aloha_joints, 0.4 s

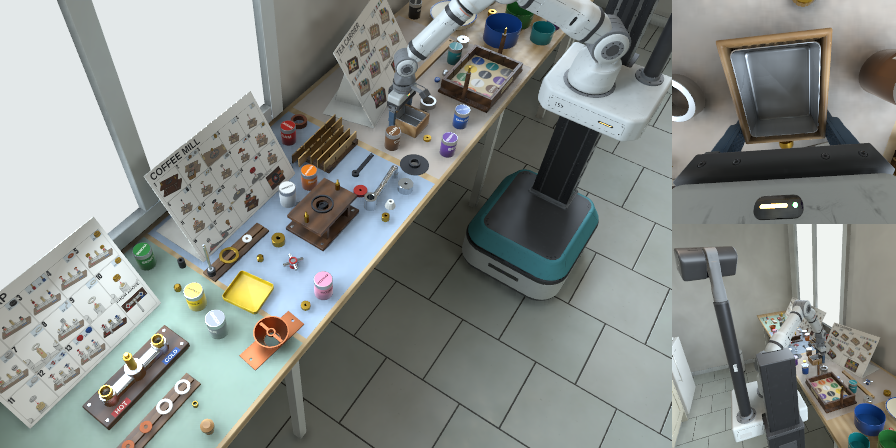R joints 52 56 86 0 38 -142, 438 -479 19, 0 0 -100, 100 2 0, 89. Torso joints 595. Base. Camera 1830 284 1410, -50 -37 -78, -60 80 0
[0.902, 0.970, 1.505, -0.001, 0.665, -2.487, 0.81, 0.595, 0.000, 0.000, 0.000]

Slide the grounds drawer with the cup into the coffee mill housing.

[0.901, 0.949, 1.511, -0.002, 0.680, -2.486, 0.72, 0.595, 0.000, 0.000, 0.000]
